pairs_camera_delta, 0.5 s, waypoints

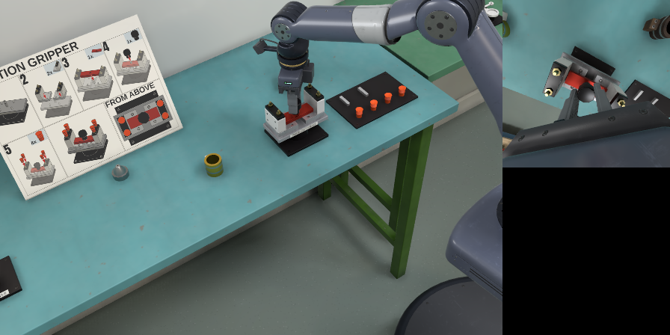R 103 -152 1398, 8 68 73, 25 -72 64, 30. Base. Camera 1030, -9 -68 -73

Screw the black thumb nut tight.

position x=+0 y=+0 z=+0 rotation rx=+0.1 ry=+0.9 rz=+0.9 grip=+10 | base forward=+0 left=+0 turn_left=+0.0
